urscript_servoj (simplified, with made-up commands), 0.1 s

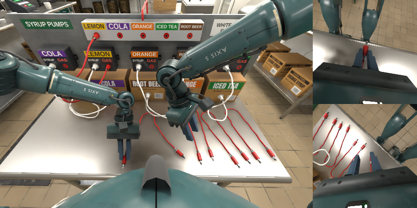R joints 122 10 -130 108 -53 79 18, 332 -116 158, -27 -39 -88, -82 58 -1, 30. L joints 95 24 -127 98 -50 74 53, 301 116 48, -64 1 -77, 1 100 0, 14. Torso joints 350. Base. Head 0 46. Camera 110 0 519, 70 0 -72, 0 -100 0
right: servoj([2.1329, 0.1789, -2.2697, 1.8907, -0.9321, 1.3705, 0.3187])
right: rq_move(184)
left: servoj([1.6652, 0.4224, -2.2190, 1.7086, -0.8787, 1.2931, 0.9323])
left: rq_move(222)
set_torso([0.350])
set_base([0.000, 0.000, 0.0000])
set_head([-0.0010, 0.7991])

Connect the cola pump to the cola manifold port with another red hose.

right: servoj([1.9362, 0.1663, -2.2552, 1.7314, -0.9075, 1.4226, 0.5191])
left: servoj([1.6650, 0.4241, -2.2194, 1.7096, -0.8786, 1.2920, 0.9320])
left: rq_move(254)
set_head([-0.0027, 0.7975])
